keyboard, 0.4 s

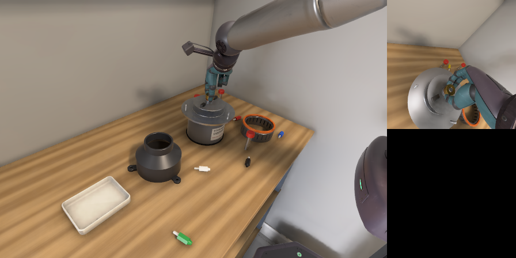R 84 319 644, 0 100 -1, 0 1 100, 20, tips 16 29 124, 24 65 125, 5 63 124, -10 43 56, -22 42 51. Base. Camera 483, 5 58 81, 100 -8 0

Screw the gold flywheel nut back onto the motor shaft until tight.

> e41 x15
